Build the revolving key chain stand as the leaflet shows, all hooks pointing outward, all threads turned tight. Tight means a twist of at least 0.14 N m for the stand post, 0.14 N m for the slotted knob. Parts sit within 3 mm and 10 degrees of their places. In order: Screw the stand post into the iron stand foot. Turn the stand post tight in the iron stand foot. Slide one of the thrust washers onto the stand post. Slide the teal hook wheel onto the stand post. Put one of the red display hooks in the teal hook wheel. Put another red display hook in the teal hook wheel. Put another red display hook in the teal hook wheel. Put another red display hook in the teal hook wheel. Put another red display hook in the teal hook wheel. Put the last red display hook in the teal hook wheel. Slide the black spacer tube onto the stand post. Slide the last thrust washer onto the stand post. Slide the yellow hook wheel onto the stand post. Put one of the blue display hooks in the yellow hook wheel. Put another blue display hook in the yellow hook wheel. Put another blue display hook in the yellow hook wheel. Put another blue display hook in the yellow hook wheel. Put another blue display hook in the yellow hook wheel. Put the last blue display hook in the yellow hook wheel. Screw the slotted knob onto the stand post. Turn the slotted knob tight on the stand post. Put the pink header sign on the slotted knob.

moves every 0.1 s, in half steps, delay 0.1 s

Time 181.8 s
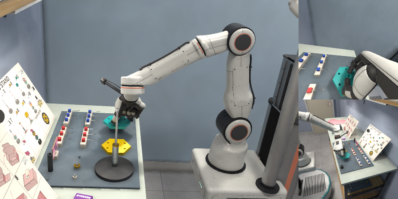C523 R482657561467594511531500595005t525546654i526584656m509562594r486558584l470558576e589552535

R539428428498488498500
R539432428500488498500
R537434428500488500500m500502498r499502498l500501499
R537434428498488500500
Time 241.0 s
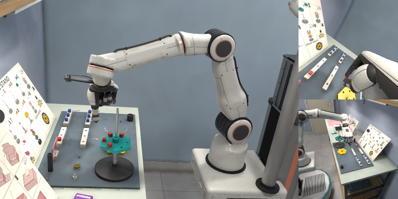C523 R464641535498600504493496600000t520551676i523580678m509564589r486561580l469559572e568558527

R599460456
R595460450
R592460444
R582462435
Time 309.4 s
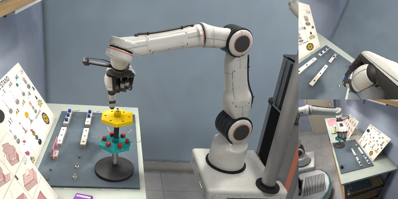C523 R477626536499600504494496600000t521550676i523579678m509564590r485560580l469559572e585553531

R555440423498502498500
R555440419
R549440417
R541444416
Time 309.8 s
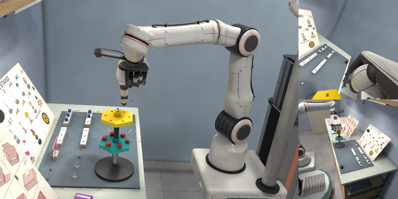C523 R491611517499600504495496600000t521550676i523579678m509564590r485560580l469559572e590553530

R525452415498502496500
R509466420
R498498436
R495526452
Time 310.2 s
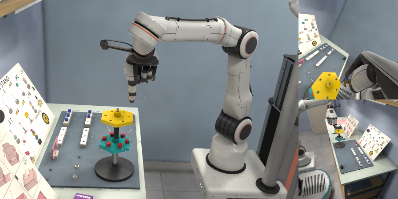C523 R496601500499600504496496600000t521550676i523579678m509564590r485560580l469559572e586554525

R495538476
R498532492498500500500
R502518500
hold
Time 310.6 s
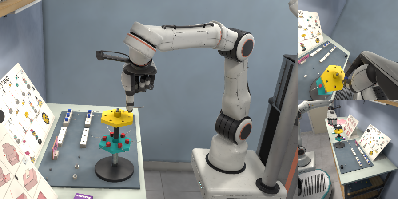C523 R496607493500600504496496600000t521550676i523579678m509564590r485560580l469559572e582555522

hold
hold
R500498502
hold
R500502502500502500500
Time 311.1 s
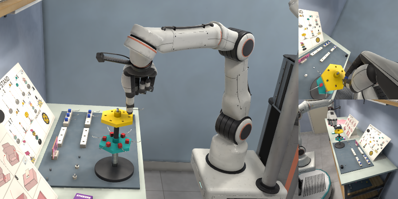C523 R496608493500600504496496600000t521550676i523579678m509564590r485560580l469559572e583555522

R502508502500506500500
R502512502500506500500
R500514502
R500514502
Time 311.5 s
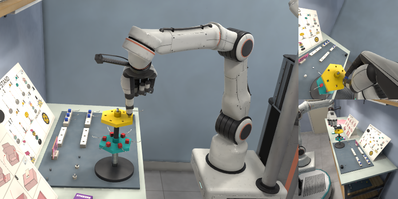C523 R496610493500600504499496600000t521550676i523579678m509564590r485560580l469559572e582555521

R502512504
R502508506500494500500
R501502510498484500500
R499498514498470500500
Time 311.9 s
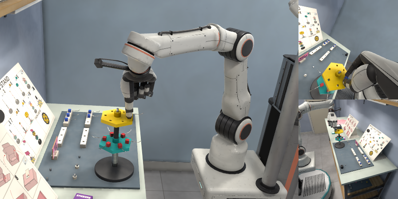C523 R495612493500600504499496600000t521550676i523579678m509564590r485560580l469559572e582555522

R497496518500456502500
R497498520500446502500
R495498520500444502500
R493496520500444502500t503509498r500501499
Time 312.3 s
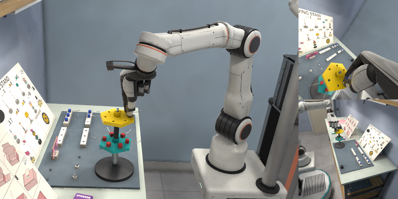C523 R495613496500600504467497594000t521550676i523579678m509564590r485560580l469559572e591552529

R491496517498444502500
R489496515498444502500
R487498515500444502500i502489496
R487498513500450504500
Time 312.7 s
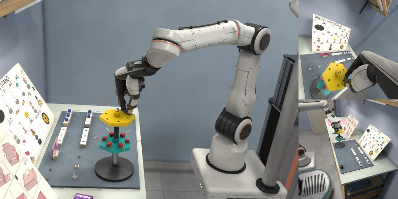C523 R492613499499600503432497573000t522550677i523579678m509564590r486561579l469559572e603552538

R489498511498462504500
R494496508498476502500
hold
hold
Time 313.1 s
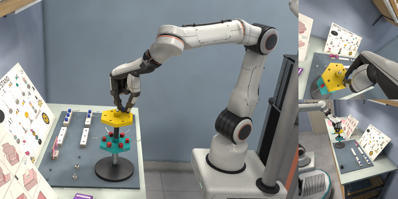C523 R490612501498600502413497550000t522550677i523579678m509564590r486561579l469559572e610552542

hold
R500500500500500502500
Rt501508498i501493498
Rt500503499i500498499
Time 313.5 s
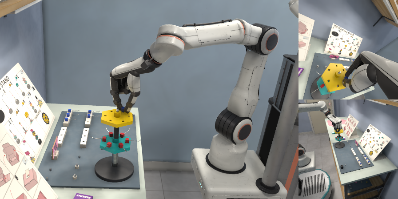C523 R490612501497600502413497549000t522549677i523579678m509564590r486561579l469559572e611552543

Rt500499500i500501500
Rt500498500i500501500
Rt501498500i500501500
Rt501498500i500502500
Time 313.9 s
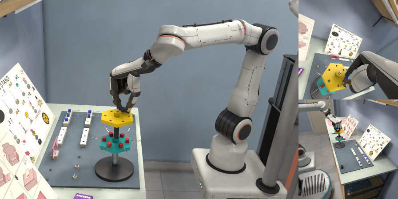C523 R490612501497600502413496549003t521548677i523580678m509564590r486561579l469559572e611552543

Rt500496500i499506500m500499502r500499502l500499502
Ri499506500m500501505r500496505
Ri499505500m500499506r500497509l501497507
Rt500500499m500499511r500499506l501498504
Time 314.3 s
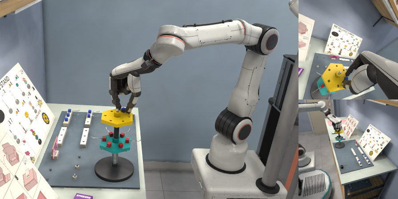C523 R490612501497600502413496549008t522544677i523585678m509563592r486559581l468559573e611552543

R502496502r500500503l501498508
R502488502t500501500m499500507r500500503
R500478502m499500503l501499506
R500466504m499500503r500500503
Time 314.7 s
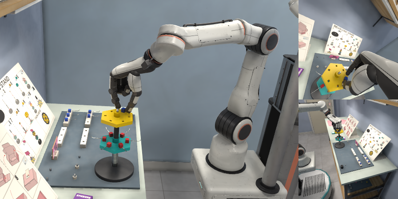C523 R490612501497600502413496550009t522544676i522588678m509562602r486557588l469556582e611552543

R502458506m500500502r500500503
R505454520r500500503
R508462539
R506488559500502500500
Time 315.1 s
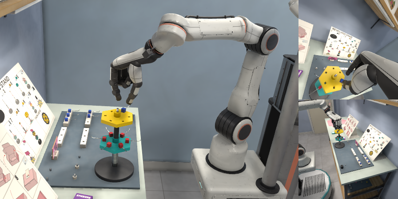C523 R490604502497600502413496549009t522545677i522588678m509562605r486557592l469555585e612552543

R501516574500506500500r500500501
R487538585500512500500
R470546588500518500500
R460552588502524500500
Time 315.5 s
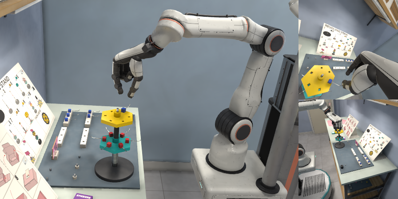C523 R490605518497600501415497553009t522545677i522588678m509562605r486557594l470555585e617553543

R453552585502526500500
R449554585502528500500
R447552583502528502500
R445552581504528502500
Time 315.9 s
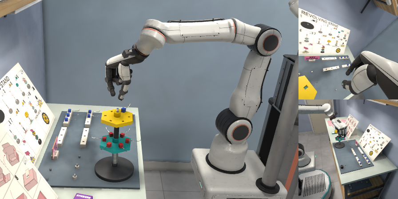C523 R480616536499600501426498568009t522545677i522588678m509562605r486557594l470555585e610552538

R445550581504530502500
R443552581504530502500
R443554579502530502500
R443556577502530502500
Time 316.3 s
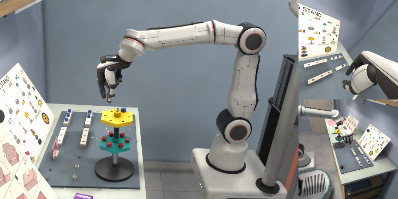C523 R468628554499600502443498582009t522545677i522588678m509562605r486557594l470555585e595552536

R443556577504530502500
R445558575504532502500
R447564573502534502500
R452570567502534502500
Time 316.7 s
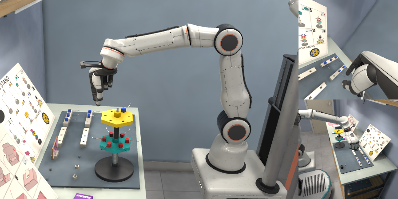C523 R456640570500600502463498593009t522545677i522588678m509562605r486557594l470555585e575555537

R456574559504534502500
R470566538504530500500
R485554521502524500500
R496538508502512502500
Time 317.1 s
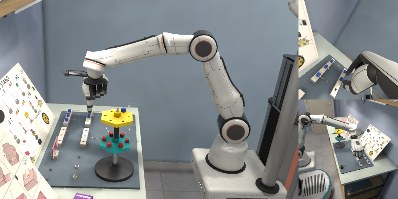C523 R447655583501600503486497599009t522545677i522588678m509562605r486557594l470555585e556564540

R500530500
R500524498
R500520498
hold
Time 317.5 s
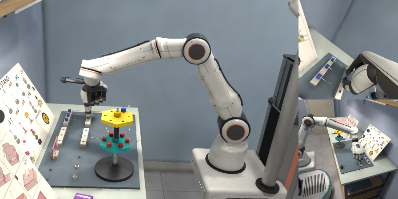C523 R447663584500600503491497600009t522545677i522588678m509562605r486557594l470555585e552566540

R502504500
R502504500
hold
Rt500503500i500498500
R502502500t500505500i500496500m499500500
R502500500
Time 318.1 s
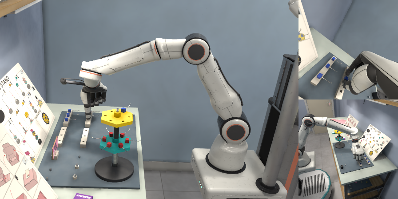C523 R446663584500600503491497600007t521546677i522587678m509562605r486557594l470555585e552566540

Rt501506500i501496500
Rt500505500i501496500
Rt500506499i501496500
Rt500507499i500496500
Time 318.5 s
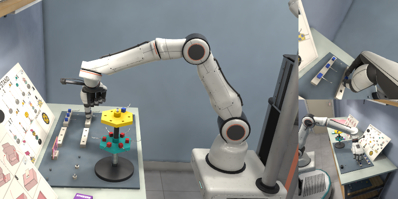C523 R446663584500600503491497600002t521549677i523582678m508562605r486557594l470555585e552566540

Rt501505498i500498499m501500500
R504500500t501508498i500494498m501500498r500500497l501501498
Rt501511496i501490496m501500495r500500496l501501496
R502494500t501511497r500500496
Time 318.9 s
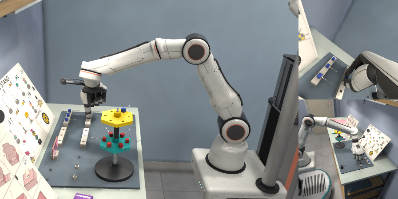C523 R446663584500600503491497600000t521551677i523582678m509562604r486557592l470556584e552566540

R502488500m500500495r500500496l501501496
R502480500m500500496r500500496l501501496
R502476498m500500496r500501496
R511468489m500500496r500501496l500501497
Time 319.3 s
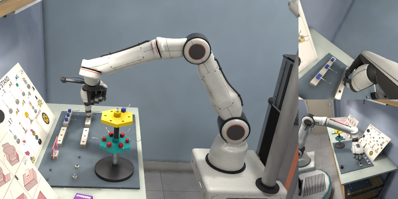C523 R447661584500600503491497600000t521552677i523581678m509562598r486557587l470557578e553566540

R521458477m500500496r500501496l500501497
R537444460500502500500m500500496r500501496l500501497
R547436447m500500496r499501496l500501497
R556434437m500500496r499501497l500501497
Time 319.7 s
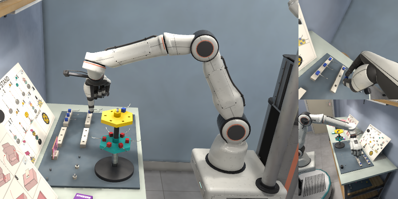C523 R451653579500600503492497600000t521552677i523581678m509563594r486558583l470558575e559562538

R558438435
R558440433m500501497r500502499
R558442431
R558442429
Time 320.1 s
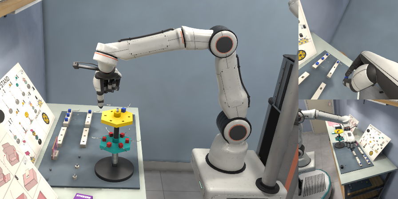C523 R464638563499600504492496600000t521552677i523581678m509563589r486560580l469559572e573556535

R555440427498502498500
R551440425
R549442425
R545442425
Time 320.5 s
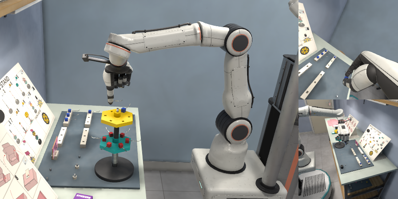C523 R475625547499600504493496600000t521552677i523581678m509564589r486560580l469559572e584553533

R543442421
R537442418
R533442418498502496500
R531442418
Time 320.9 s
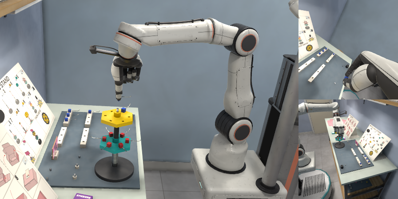C523 R483614532499600504493496600000t521552677i523581678m509564589r486560580l469559572e589553532

R527444416
R528448412
R528454408
R526472409
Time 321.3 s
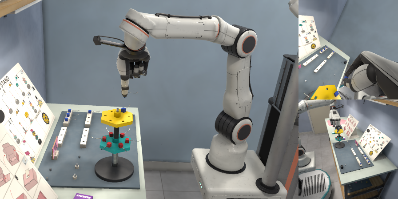C523 R490600511499600504494496600000t521552677i523581678m509564589r486560580l469559572e587553528

R523494415498502498500
R518524435
R513546459
R507548480
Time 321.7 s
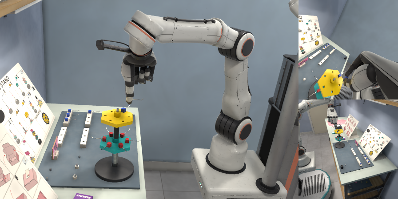C523 R495600496500600504495496600000t521552677i523581678m509564589r486560580l469559572e583555522

R502534494
R502516502
R502504502
hold
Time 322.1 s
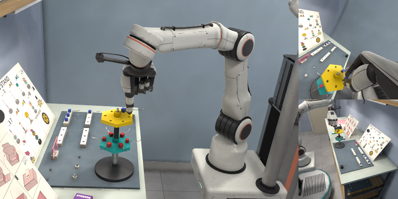C523 R495608493500600504495496600000t521552677i523581678m509564589r486560580l469559572e583555522

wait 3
R500498504
hold
R502498504
hold
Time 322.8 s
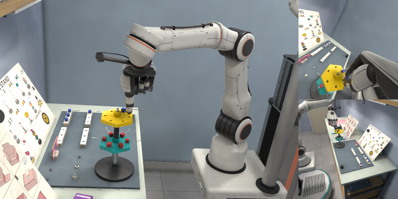C523 R495608493500600503495497600000t521552677i523581678m509564589r486560580l469559572e583555522

hold
hold
R500506500500504500500
R498510500t500510497i502490497r499501499
R498514500500504500500
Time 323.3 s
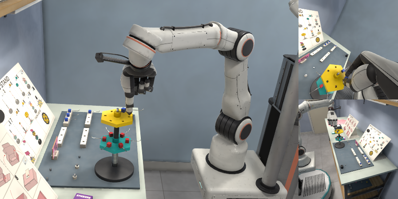C523 R495608493500600503496497600000t521552677i523581678m509564589r486560580l469559572e583555522

R502512502
R502512502
R502510502500498500500
R500506506500488500500
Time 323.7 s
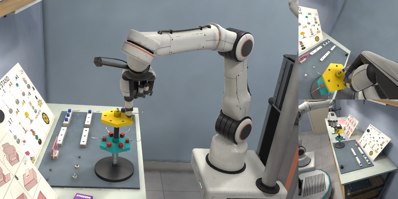C523 R495612493501600504498496600000t520552677i523581678m509564589r485561579l469559572e582555521

R499500510500476502500
R501496516500462502500
R499496518498452500500
R495496520498446500500
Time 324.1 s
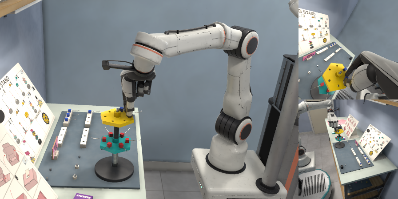C523 R495612495500600504476496597000t520552677i523581678m509564589r485561579l469559572e587553525

R493498520500444502500
R493498518500446502500
R491496517498446502500
R489496517498446502500t502510498
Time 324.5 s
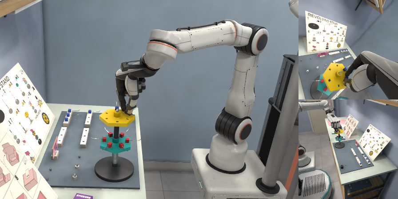C523 R493613498500600503440497580000t520552677i523581678m509564589r485561579l469559572e598552534

R489496515498448504500
R489498511498456504500
R492498507500468504500
R496498504500484502500
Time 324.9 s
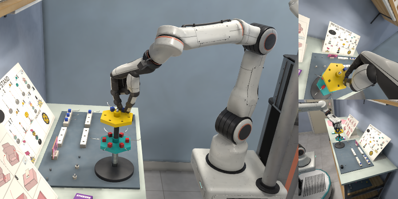C523 R490612501498600502416497554000t520552677i523581678m509564589r485561579l469559572e608552541

hold
hold
hold
Rt501505498i500495498
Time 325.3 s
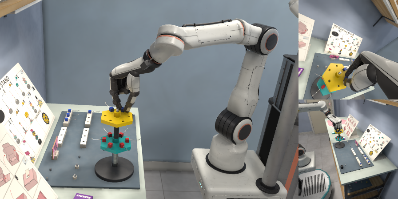C523 R490612501498600502413497550000t520552677i523581678m509564589r485561579l469559572e610552542

Rt499500500i500499500l500500501
Rt500499500i500501500l500500501
Rt500499500i500502500l501500500
Rt501498500i500502500l501500500
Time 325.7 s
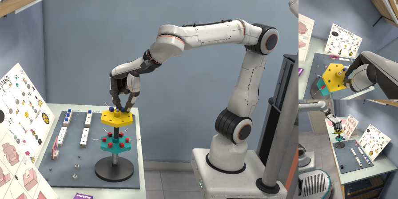C523 R490612501497600502413497550002t519550677i523582678m509564589r485561579l468559573e610552542

Rt501497500i500503500
Rt501494500i499506500m500499506r500498505l501498503
Ri499504500l500498504
Rt501498499m499499511r500497510l501497508
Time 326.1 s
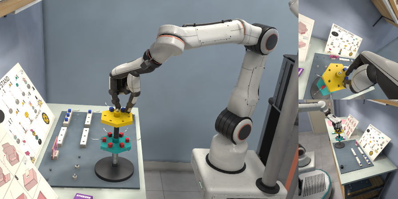C523 R490612501497600502413497550008t520546677i523587678m509563592r485560582l469558574e610552542

Rm499499508r500500506l501499505
R502494502m500501506r500500505
R502484502m500500503r500500503l501500502
R500472502m500500503r500500503l501500502
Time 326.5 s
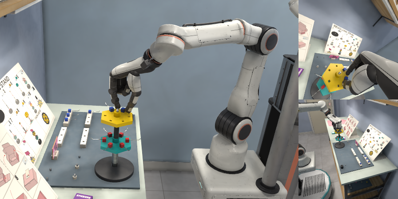C523 R490611501497600502414497550009t521545676i522588678m509562601r486559589l469556580e610552543

R500464504m500500503r500500503l500500502
R503458512m500500503r500499502l500500503
R506454526
R507472547r500499501
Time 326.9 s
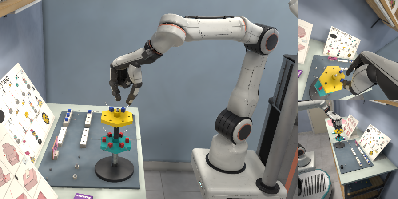C523 R490603503497600502413497550009t521545676i522588678m509562604r486558593l469556583e611552543

R508500567
R501526578500506500500
R487540585500514500500
R472548588500520500500
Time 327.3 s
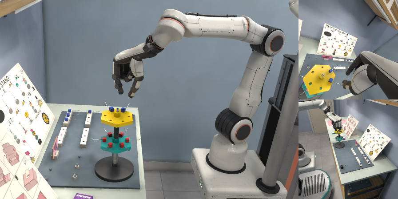C523 R491605517498600501415497553008t521545676i522588678m509562605r486557593l469556584e617553544

R462550588502524500500
R459552586504524502500
R455552583502526502500
R453550583502528502500
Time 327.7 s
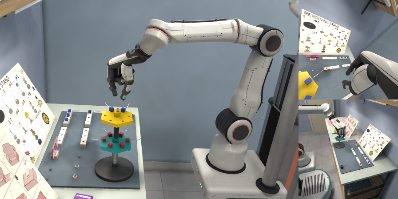C523 R482616536498600501425498566008t521545676i522588678m509562605r486557593l469556584e614553540

R453550583504528500500
R451552581504528500500
R449550579502526502500
R449552581502528502500
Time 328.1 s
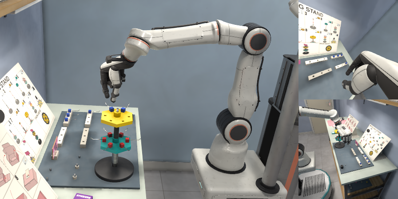C523 R472627553499600502440498580008t521545676i522588678m509562605r486557593l469556584e601552537

R449552581504528502500
R449552579504528502500
R449552577502528502500
R449552579502530502500
